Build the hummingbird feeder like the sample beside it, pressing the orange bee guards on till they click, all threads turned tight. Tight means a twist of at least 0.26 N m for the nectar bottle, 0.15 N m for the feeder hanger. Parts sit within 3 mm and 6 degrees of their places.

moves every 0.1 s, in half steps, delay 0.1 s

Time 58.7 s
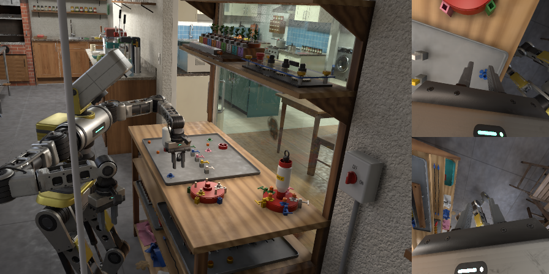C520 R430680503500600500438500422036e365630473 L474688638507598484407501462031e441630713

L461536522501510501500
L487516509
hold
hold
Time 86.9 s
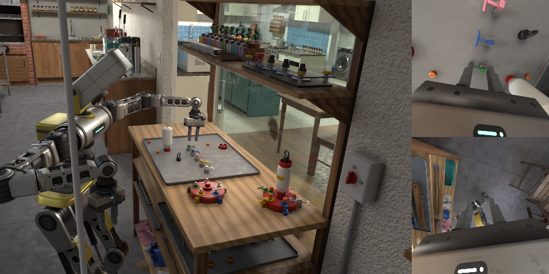C520 R430680503500600500438500422036e365630473 L488685729498599484408491461031e418630726

L409508599514482501500
L403510593513484499500
L398512587513486499500
L395514581513486499500e407498511
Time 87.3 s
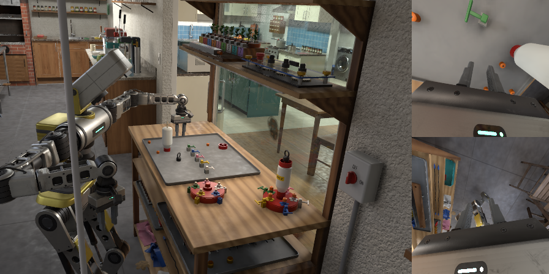C520 R430680503500600500438500422036e365630473 L468687749499600494414496449031e399629731

L399518573510488499500e415502504
L418524555507492499500e436502501
L443528538506494500500e456500499
L472518517
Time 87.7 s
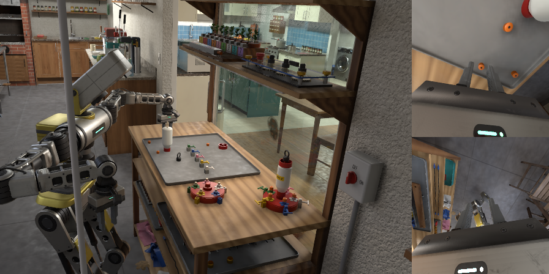C520 R430680503500600500438500422036e365630473 L450692762500600500418500443031e385629731

L491506505
hold
hold
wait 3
L501514499
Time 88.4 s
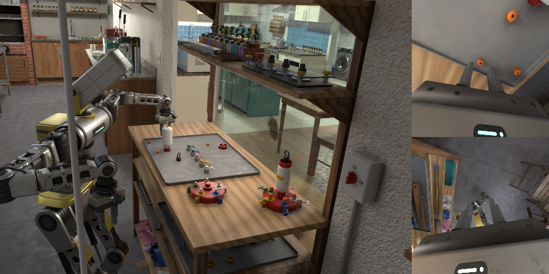C520 R430680503500600500438500422036e365630473 L449693762500600500418500443031e384629731

L501526499
L500530500
L500528500
L500522500
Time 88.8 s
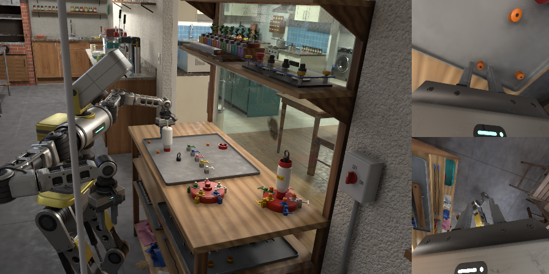C520 R430680503500600500438500422036e365630473 L449699762500600500418500443031e386629731

L500514500
hold
hold
L500500500500500500477
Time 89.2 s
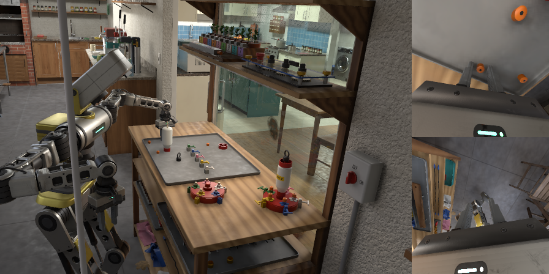C520 R430680503500600500438500422036e365630473 L449701762500600500418500443031e386629731

hold
hold
hold
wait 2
L503466497500504500500
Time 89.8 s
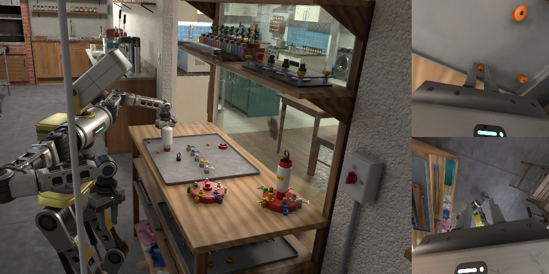C520 R430680503500600500438500422036e365630473 L449701762500600500418500443016e386629731

L509430492499508499500
L524406473499512499500
L540400455500516500500e515502502
L558410436501522501500e538504503
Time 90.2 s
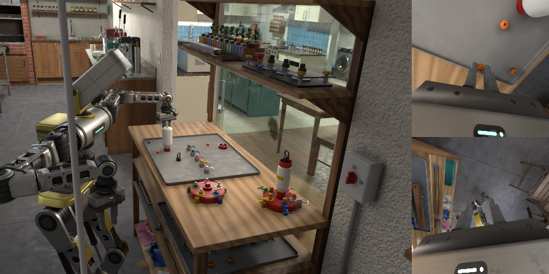C520 R430680503500600500438500422036e365630473 L454683757501600500413501450016e386629731

L569426421501524501500e552502501
L577444409499526501500
L579458402499528501500
L577472398500530500500
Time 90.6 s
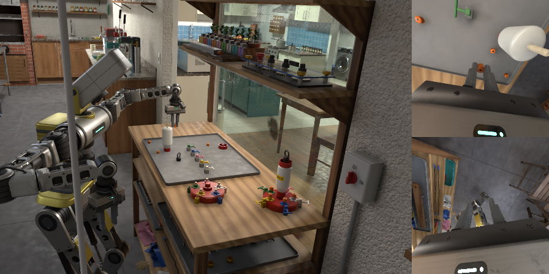C520 R430680503500600500438500422036e365630473 L469669739500600500405500468016e399629731

L573480393500530500500
L571486390499530499500
L569492389499532499500
L565498387500534500500
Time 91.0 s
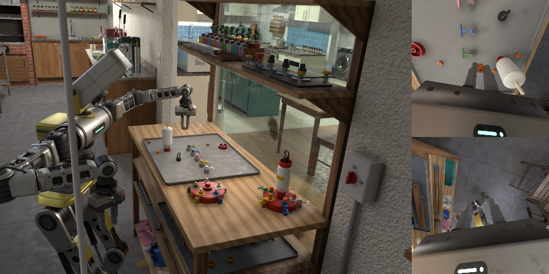C520 R430680503500600500438500422036e365630473 L485666715500600500400500490016e415628727

L562502384500534500500
L557504381499534499500e577494460
L551508381499534499500e577492454
L548510381500534500500e575494449
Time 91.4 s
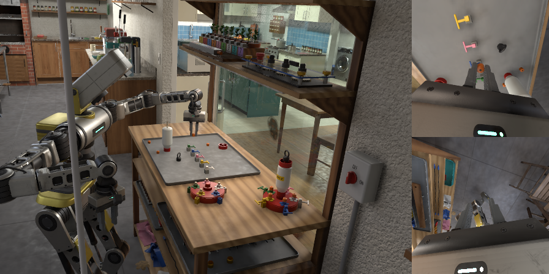C520 R430680503500600500438500422036e365630473 L497667690500600500401500516016e432627719

L546514378500532500500
L542516376499532499500
L537518377499530499500
L533520376500528500500
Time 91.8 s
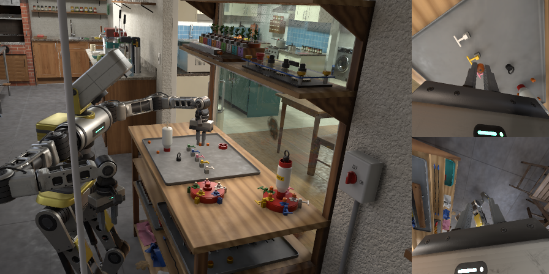C520 R430680503500600500438500422036e365630473 L506670663500600500408500539016e448627705

L529524374500528500500
L525526375500526500500
L520528376499524499500
L517532376499522499500
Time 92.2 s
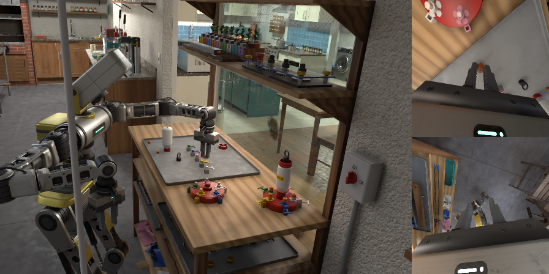C520 R430680503500600500438500422036e365630473 L511676636500600500417500556016e459629686

L514536382500520500500
L509538408500514500500
L503538441499508499500
L503524473
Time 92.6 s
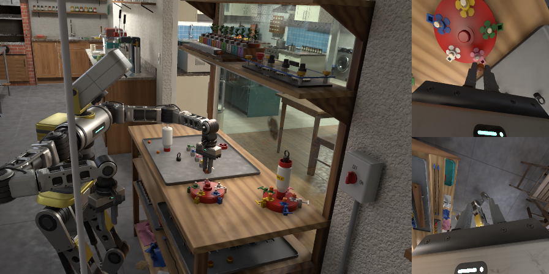C520 R430680503500600500438500422036e365630473 L513683617500600501423499564016e464632671

hold
L500500500
hold
hold
L500500500
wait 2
L500502500
L500508500
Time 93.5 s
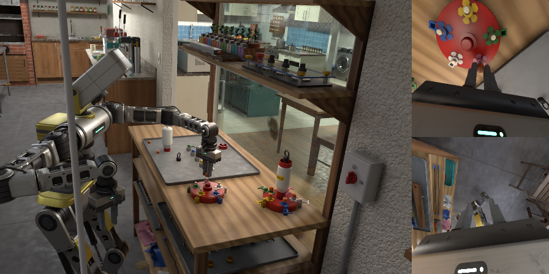C520 R430680503500600500438500422036e365630473 L513685615500600500424500565016e464633669

L500512500
L500512500
L500512500
L500512500
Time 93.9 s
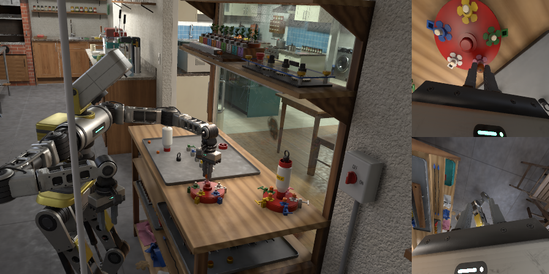C520 R430680503500600500438500422036e365630473 L513687615500600500424500565016e464634669

L500512500
L500510500
L500510500
hold
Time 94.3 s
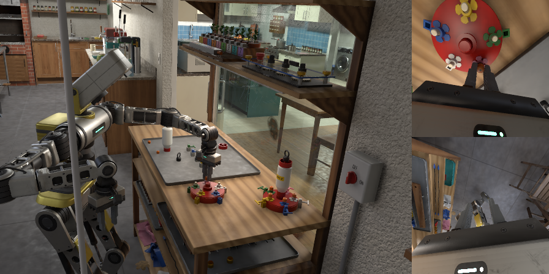C520 R430680503500600500438500422036e365630473 L513689615500600500424500565016e464635669

hold
hold
L500512500
L500522500
L500530500
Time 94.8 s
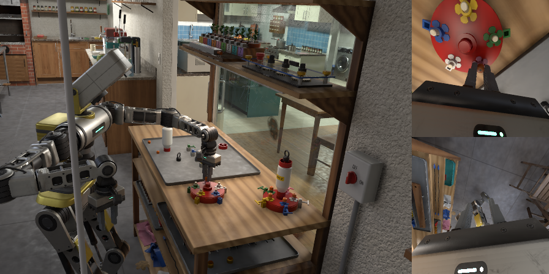C520 R430680503500600500438500422036e365630473 L513690615501600500424501565016e464636669

L501538501
L500540500
L500536500
L500518500
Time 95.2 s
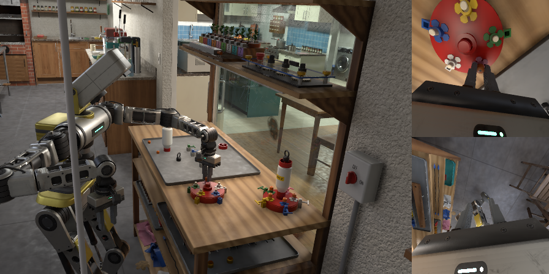C520 R430680503500600500438500422036e365630473 L513691615501600500423501564016e464636669

L500500500
L500496500
hold
hold
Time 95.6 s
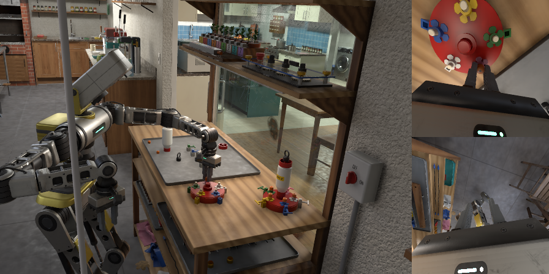C520 R430680503500600500438500422036e365630473 L513690615500600500424500565016e464636669

hold
L500498500500500500511
hold
hold
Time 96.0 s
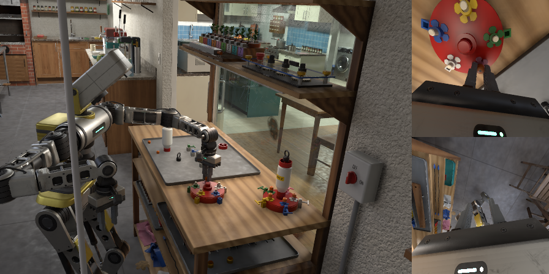C520 R430680503500600500438500422036e365630473 L513690615500600500424500565027e464636669

hold
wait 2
L500466500
L494432505500498500500
L465422529500488500500
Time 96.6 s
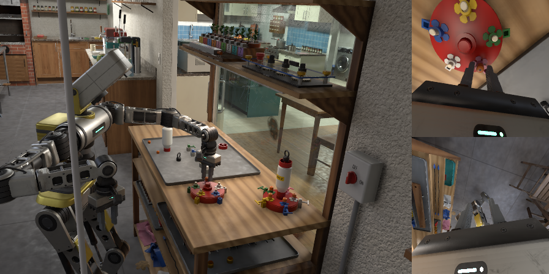C520 R430680503500600500438500422036e365630473 L513688615500600500424500565027e464634669

L432438556501478501503
L413454574500470500500
L404468579500464500500
L402478583500460503500e444492608
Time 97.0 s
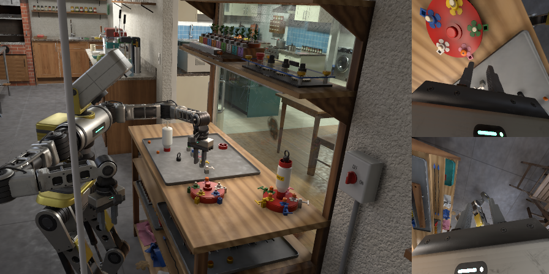C520 R430680503500600500438500422036e365630473 L499673627501600500414501550030e458629690

L404484587500456503500e434490603
L405488589500452503500
L406490590500450503500
L410492595501448501500
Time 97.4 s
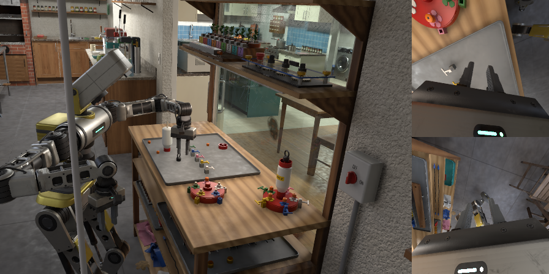C520 R430680503500600500438500422036e365630473 L478670646500600500402501520030e442628711

L414496599501446501500
L420498602500444503500
L421500604500444503500
L425504608501444501500
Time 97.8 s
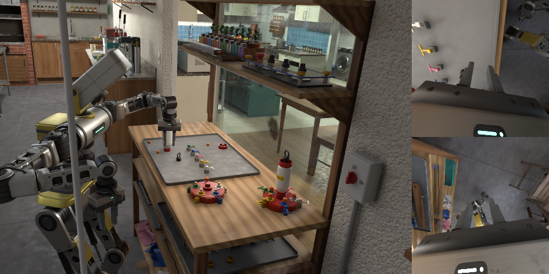C520 R430680503500600500438500422036e365630473 L461668667500600500402500480030e417628727

L429506610501442501500
L435510613500442500500
L441512613500444500500e358504501
L445514615501448501500e375508489
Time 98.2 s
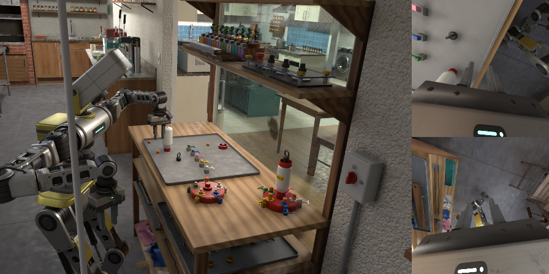C520 R430680503500600500438500422036e365630473 L447670691501600500419500442030e384629731

L449516616501450501500e391506480
L454520619501450501500e408502478
L459526618500452500500e428500477
L463532617500456500500e447498480
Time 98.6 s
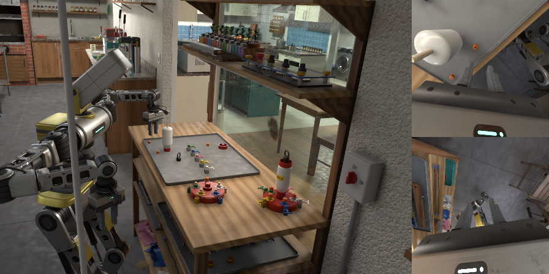C520 R430680503500600500438500422036e365630473 L436674716500600499446500416030e364629726

L466538617501460501500e467498487
L470550613503464500500e481500493
L474560602503468500500e493506498
Re500504500 L482562573503476500500e500510500
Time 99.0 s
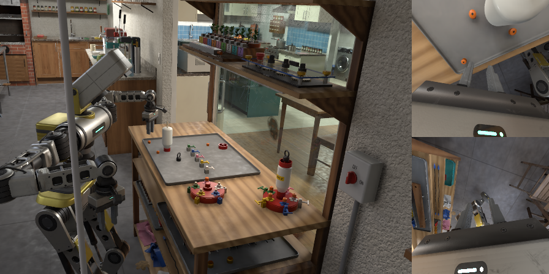C520 R430680503500600500438500422036e365630473 L429683740500600499473499404030e359630724

L491556543501486499500
L499534520501494499500
L500512506
hold
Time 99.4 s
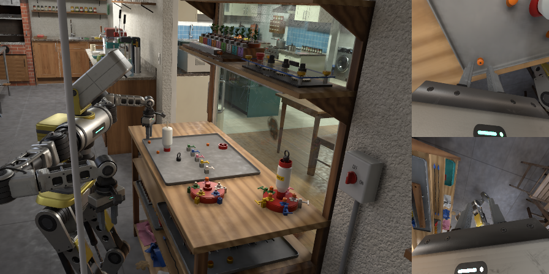C520 R430680503500600500438500422036e365630473 L427693749500600500482500402030e359631724

hold
hold
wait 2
L501512499
L501526499
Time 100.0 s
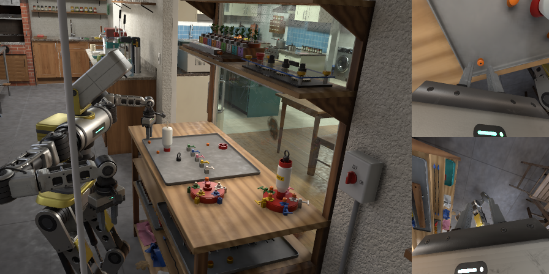C520 R430680503500600500438500422036e365630473 L427693749500600500482500402030e359631724

L501530499
L500528500
L500522500
L500514500
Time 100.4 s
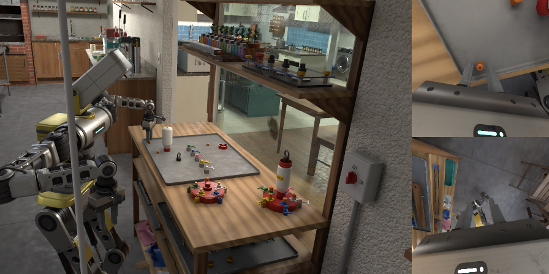C520 R430680503500600500438500422036e365630473 L427699748500600500482500402030e360631725

L500506500
hold
L501500501499500501478
hold
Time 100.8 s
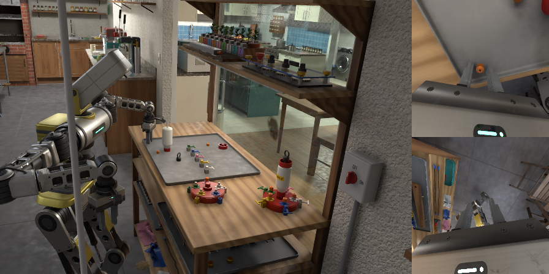C520 R430680503500600500438500422036e365630473 L427700748500600500482500402030e360631725

L500500500
hold
hold
hold
L500466497500502500500e492498497
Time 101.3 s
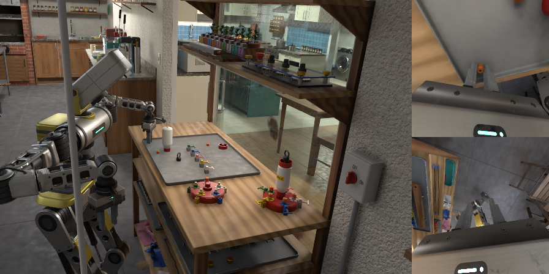C520 R430680503500600500438500422036e365630473 L427700748500600499482499402016e361631725

L501430489500506500500e487494495
L506406465500512500500e487490495
L510400440500518500500e492490497
L514408414500522500500e499492501
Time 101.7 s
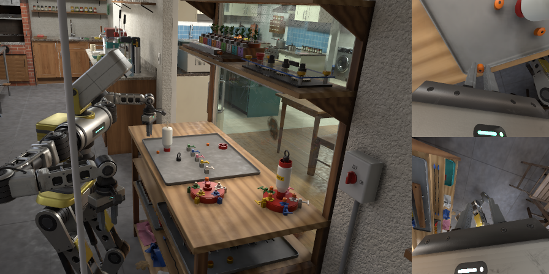C520 R430680503500600500438500422036e365629473 L429682741500600500474500404016e358630724

L518426395499524501500e508494506
L524446384499526501500e521478508
L530460378499528501500e536476516
L533472373499530501500
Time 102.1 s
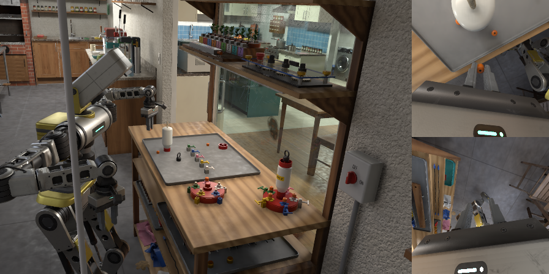C520 R430680503500600500438500422036e365629473 L432670721500600500459500409016e360627725

L538480372497530500500
L542486373497532500500
L545492373499532501500
L550498374499534501500
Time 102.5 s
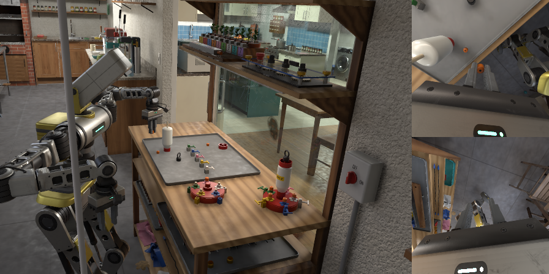C520 R430680503500600500438500422036e365629473 L440666695500600500439500421016e376625730

L554502375497534500500
L557506378499534499500
L563508381499534499500
Re500502500 L565512384500534500500e653514437
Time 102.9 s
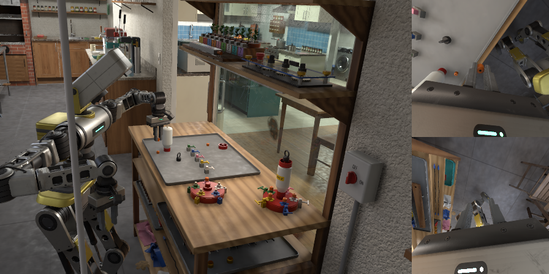C520 R430680503500600500438500422036e365629473 L453667665500600501419500441016e419629726

L568514387500532500500e637508425
L572516389499532499500
L576518391497532500500
L579522393497530500500
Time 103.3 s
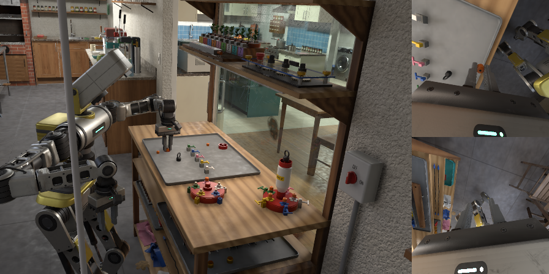C520 R430680503500600500438500422036e365630473 L468670641499600501408499462016e445631708

L582524396499528499500
L584528402499526499500
L587530405499524499500
L590534408499522499500
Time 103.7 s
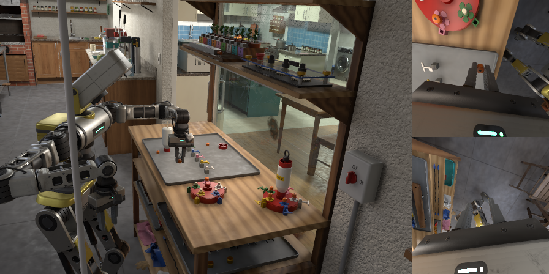C520 R430680503500600500438500422036e365630473 L485675620498600500402499481016e460634686

L588536415500520497500
L570542437500514497500
L549540461499508499500
L526526484499504499500
